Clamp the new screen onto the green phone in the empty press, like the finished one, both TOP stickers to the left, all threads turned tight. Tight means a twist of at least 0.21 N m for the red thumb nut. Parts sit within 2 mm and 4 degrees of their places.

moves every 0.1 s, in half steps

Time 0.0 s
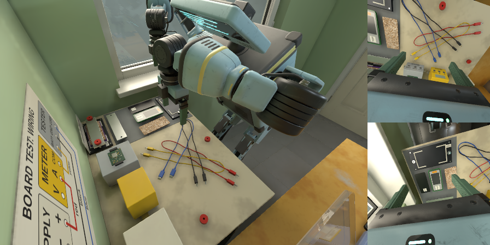C544 R477597443499600499553500415110e491530518 L495600361500600500554500416110e557556317

hold
B499502501
B498507505
B496513509
B494520513
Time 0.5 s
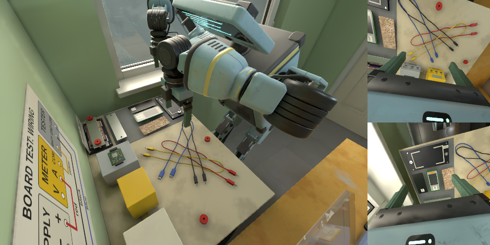C544 R478597440499600499554500416110e492530515 L498600359500600500555500417110e561556315

B492526517
B490530520
B489532522
B489533523
B489533523
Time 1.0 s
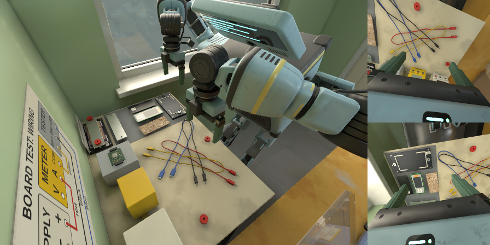C544 R494597419499600499561500421110e500530497 L521600340500600500562500422110e584556303

B489532521
B490529519
B492524517
B494519514
B496513509
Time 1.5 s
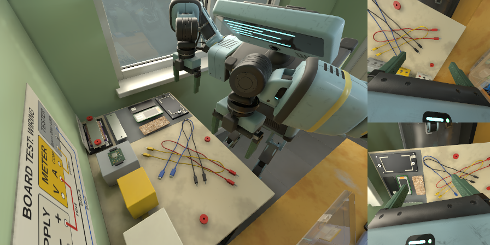C544 R507597404499600499566500425110e508530481 L539600327500600500567500426110e606556294

B498506504
hold
hold
hold
hold
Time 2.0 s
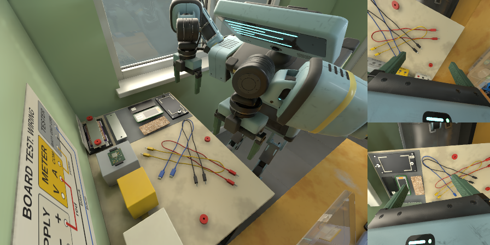C544 R507597404499600499567500425110e509530480 L539600326500600500567500426110e608556293

hold
hold
hold
hold
R497500501
R494498506499502502500
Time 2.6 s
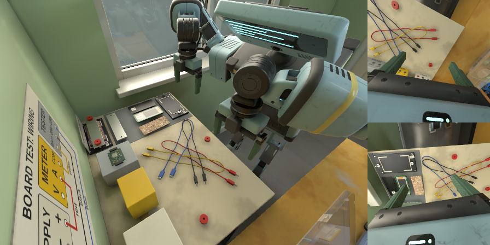C544 R507597404499600499566500425110e509530480 L540600326500600500567500426110e608556293

R488496511499504502500
R484496518499506502500e509502519
R478494523499508504500e513502525
R475492528499510504500e513504531
R470492535499512504500e512508535
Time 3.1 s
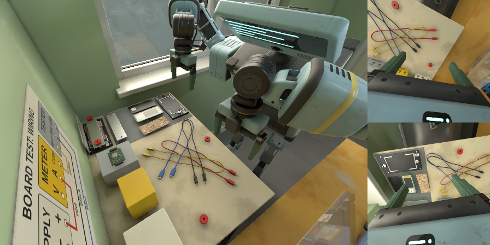C544 R502595410496600498561501420110e511532486 L540599326500600500567500426110e608556293

R469494541498514506500e515512540
R467496544498514506500e516516545
R466496548496514505500e517518547
R467498553497516503500e518522550
R468500557497516501500e518528550
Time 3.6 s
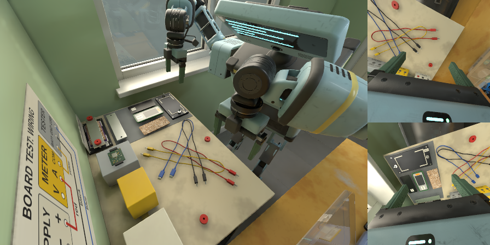C544 R493594423492600496549500413110e515536498 L540600326500600500567500426110e608556293

R472504558497514501500e516534551
R474508557496514501500e516538551
R476514557496514499500e514542548
R477520554496514499500
R482524551497512497500
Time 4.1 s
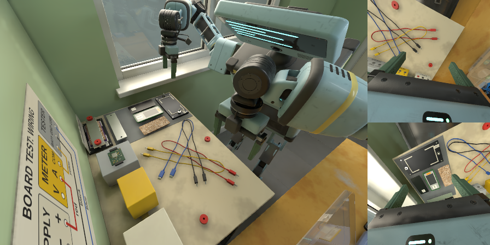C544 R486598438493599492537496407110e519548512 L540600326500600500567500426110e608556293

R486530546497510497500e503554539
R488532538497508495500e498558535
R491536531497504495500e496558528
R492538525497502495500e493560523
R494538519497500495500e488560517
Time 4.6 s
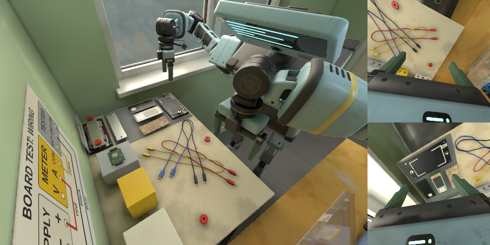C544 R483608447497599489532490406110e519564521 L540600326500600500567500426110e608556293

R496540511498498493500e484558512
R499540504500496494500e480554504
R500538500501494496500e478550497
R500534494501492496500e475550494
R499530489503492497500e473542492
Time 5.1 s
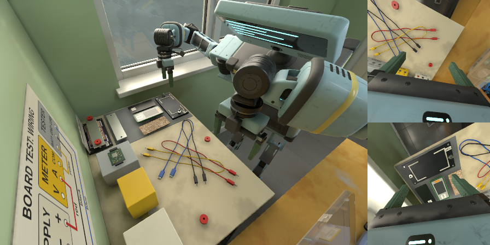C544 R483618447502599489537489408110e514579522 L540599326500600500567500426110e608556293

R500528487504492499500e473538487
R500526487504490499500e475532486
R498522485504490499500e474526484
R498518485504490501500e476524484
R498514485504490501500e476518482
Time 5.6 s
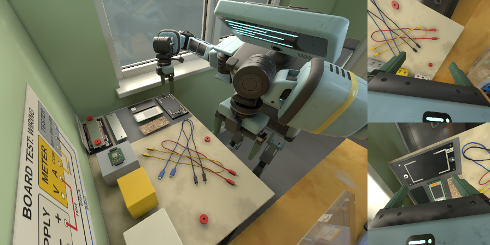C544 R482624443503600493545493411110e506587518 L540600326500600500567500426110e608556293

R500512487506490502500e478512483
R498510487505492504500e480508483
R500508487505492504500
R499506491506494502500
R498504493504494501500
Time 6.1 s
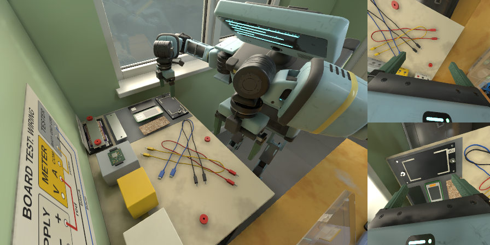C544 R482626440501600499551498414110e501589514 L540600326500600500567500426110e608556293

R498504493501496503500
R499502496501498503500
R501502498502498501500
hold
hold
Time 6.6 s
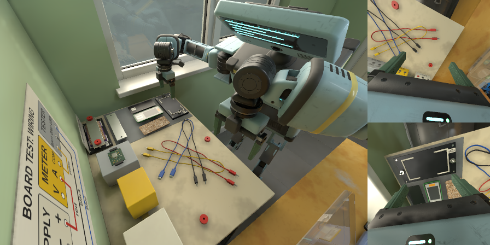C544 R482627439500600500553500415110e500589512 L540600326500600500567500426110e608556293

R498500499500502500480
R497500497500506500500
R495502496500516500500
R488504492500536500500
R481504488500558500500
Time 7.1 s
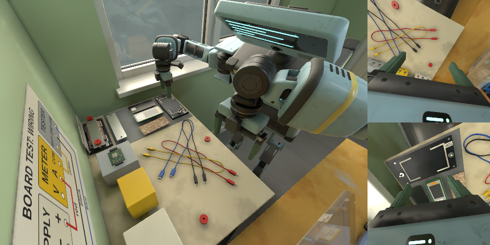C544 R480627438500600500535500406090e499590511 L540600326500600500567500426110e608556293

R474506484502572501500
R472508481502580501500
R472508481499582502500
R472508483499582502500
R472508483502584501500
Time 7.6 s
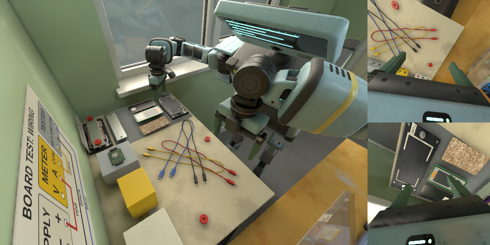C544 R472629433500600500461500408090e494591506 L540600326500600500567500426110e608556293

R472508481502584501500
R470508480499582502500
R470506482499582502500
R472506483500582500500e485498481
R472508481502582501500
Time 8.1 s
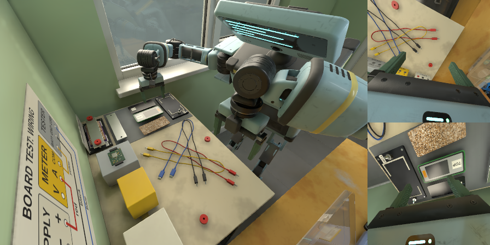C544 R465631429500600500411500455090e490593500 L540600326500600500567500426110e608556293

R472508481502584501500
R472508481500584500500
R470508482499584502500
R472508483501582503500
R472508483502582501500
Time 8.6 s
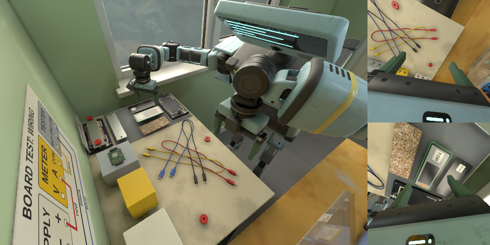C544 R457633424500600500405500531090e486594493 L540600326500600500567500426110e608556293

R472508481500582500500
R474506482499576502500
R478506485501566503500e490498478
R484504491500546500500
R491502495500526500500
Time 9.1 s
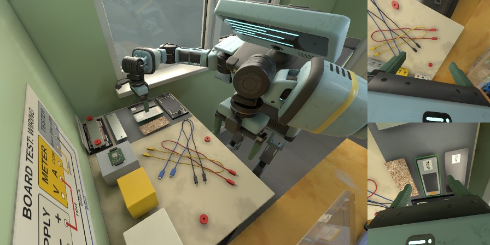C544 R451635419501600500444500583090e483595488 L540600326500600500567500426110e608555293

hold
hold
hold
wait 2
R503508503500500500494
R508518507
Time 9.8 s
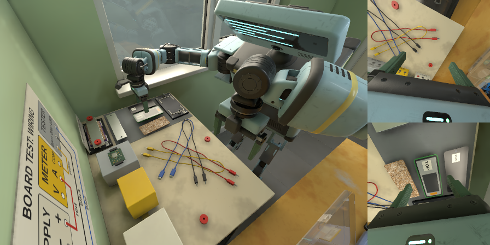C544 R451635419500600500446500584089e483595488 L540600326500600500567500426110e608556293

R519538512
R524554518498502499500
R521556515
R512550510
R505534504
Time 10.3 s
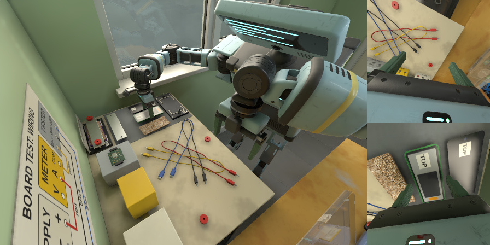C544 R455649423501600500447501585084e486598494 L540600326500600500567500426110e608556293

R502520501
R500508500499500502500
hold
hold
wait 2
R500500500500500500483
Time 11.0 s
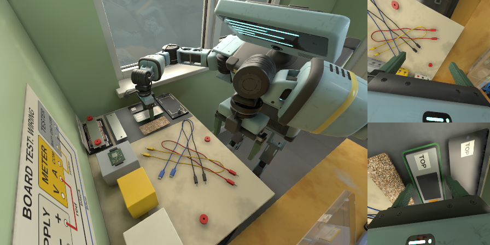C544 R456651423500600499447500585084e487598494 L540600326500600500567500426110e608556293

hold
hold
hold
hold
R500500500500500500493
R500500500500500500504
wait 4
R500490500
R500478500
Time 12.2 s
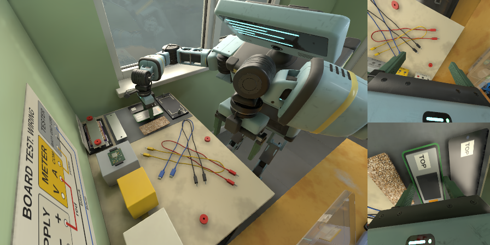C544 R456650423500600500447500585072e487598494 L540600326500600500567500426110e608556293

R501460498
R502448501500496500500
R509458505500484500500
R517476512501472498500
R528490519501456498500
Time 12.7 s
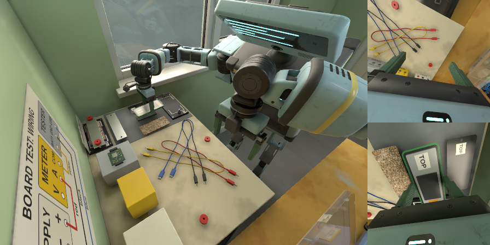C544 R458640424500600500437500578072e487596495 L540600326500600500567500426110e608556293

R534496525500442500500
R540500527500434500500
R542500528500432500500
R544500528501432498500
R541498529501432498500
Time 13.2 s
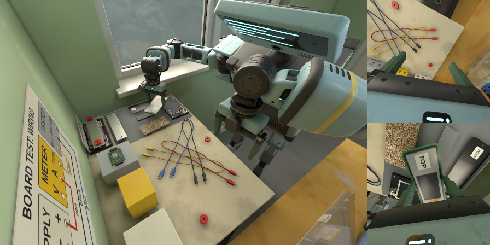C544 R468640431500600500404500528072e493593504 L540600326500600500567500426110e608556293

R541498529498432499500
R542498528498432499500
R542498528500432500500
R540498527500434500500e525492527
R533500523501444498500e522494524
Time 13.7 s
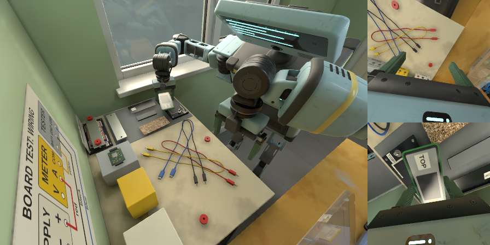C544 R479640439499600500406499465072e501590513 L540600326500600500568500426110e608556293

R526504518501458498500e517496518
R515516511500476500500e513496512
R507530504500490500500e505502506
R502528501
R500522500
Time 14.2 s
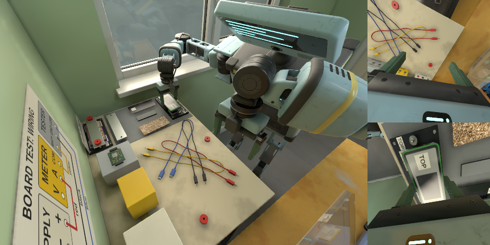C544 R483645441500600500416500446072e504590516 L540600326500600500567500426110e608556293

R500512500500500500500
hold
hold
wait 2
R505500506500500508500
R509502513499500516500
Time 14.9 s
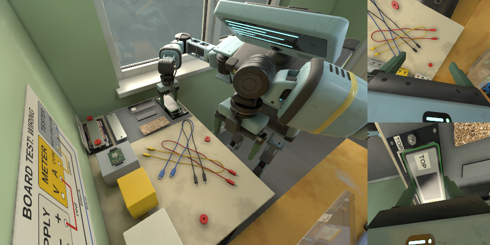C544 R483647442497600500416498446072e504589517 L539600326500600500567500426110e608556293

R507506511498500512500
R503510503499498504500
R503508499
R506502495500498500500
R508498496
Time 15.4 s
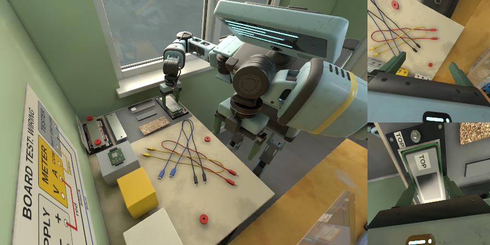C544 R485649443492600500417493445072e507588518 L539600326500600500567500426110e608556293

R507498498
R505502497496498499500
R505504497493498496500
R507504498495500496500
R506502500499500496500
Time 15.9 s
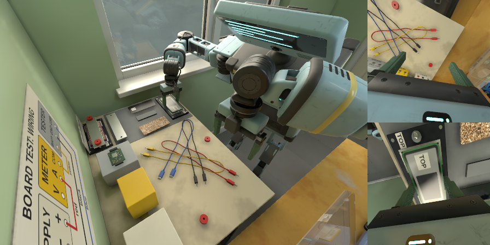C544 R485649443493600497416492446072e508588519 L539600326500600500567500426110e608556293

R504502499502500494500
R504502499505498491500
R503504499507498492500
R502504501505498491500
R500504500
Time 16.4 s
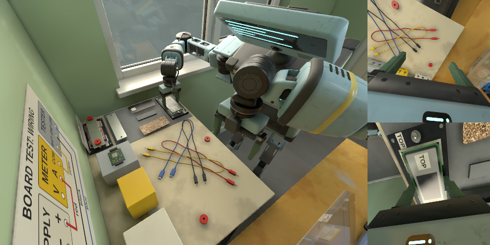C544 R485650443499600500415499447072e506589517 L539600326500600500567500426110e608556293

hold
R500502500
hold
hold
R500504500500500500513
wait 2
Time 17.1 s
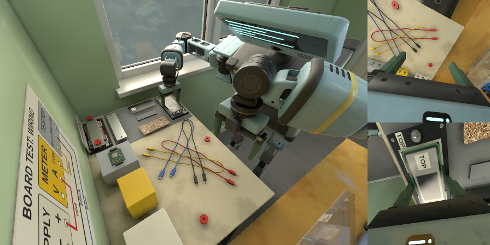C544 R485650443499600500416499446082e505589517 L540600326500600500567500426110e608556293

hold
hold
hold
R500488500
R500474500
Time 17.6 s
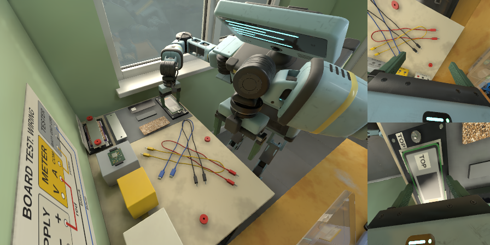C544 R485649443499600500416500446085e505589517 L540600326500600500567500426110e608556293

R498452499
R496436499
R489444496500510500500
R476464495500522500500
R452484493502542501500
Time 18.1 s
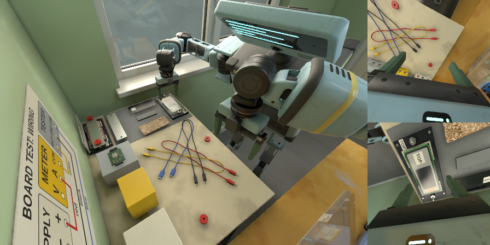C544 R481636442499600500410499457085e504589516 L540600326500600500567500426110e608556293

R430496491502560501500
R418502487500570500500
R414500486500576500500
R412500487500578500500
R412502487501578503500
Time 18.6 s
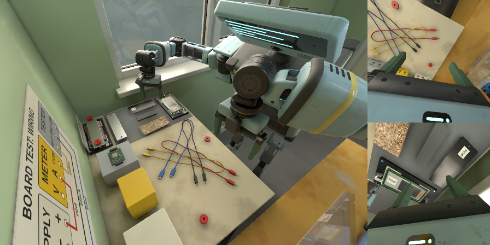C544 R458636439501600500403501524085e495592507 L540600326500600500567500426110e608556293

R412502487501578503500e464508455
R414500486501576503500
R420498488501570503500
R432502489499560502500
R454502494499540502500
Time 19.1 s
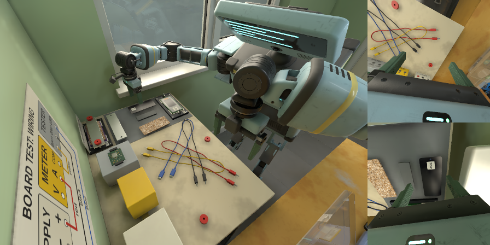C544 R438636436501600500437501577085e487595495 L539600326500600500567500426110e608556293

R476500497499520502500
R490498499501508503500
hold
hold
hold
hold
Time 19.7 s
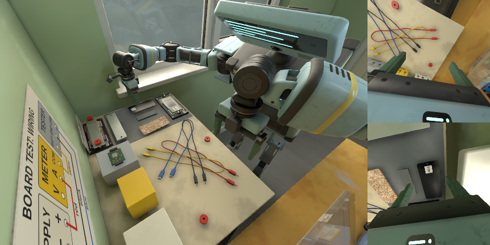C544 R436636436500600501441500581085e486595493 L540600326500600500567500426110e608556293

R503508503500502500495
R508520507
R519540514498504499500
R523554520498506499500
R519556519500506500500
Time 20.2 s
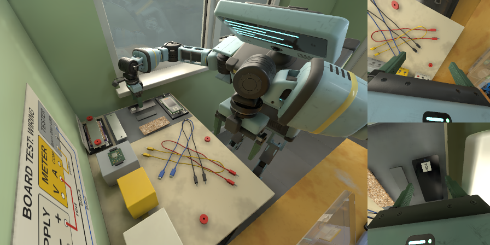C544 R440645439500600500445500583080e488596498 L540600326500600500567500426110e608556293

R512550510
R506536502
R500520500
hold
R500502500
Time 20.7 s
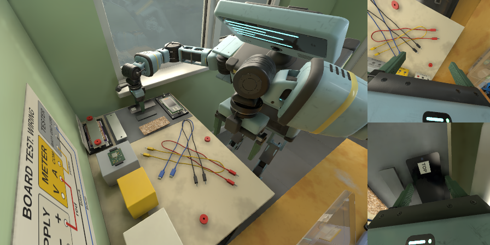C544 R441652440500600500445500584080e490597499 L540600326500600500568500426110e608556293

hold
hold
hold
R500500500500500500484
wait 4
R500500500500500500495
hold
hold
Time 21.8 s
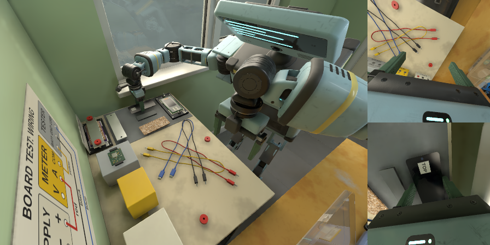C544 R441652439500600500445500584068e490597499 L540600326500600500567500426110e608556293

R500488500
R500476500
R500458500
R504448501500496500500
R519460500500482500500
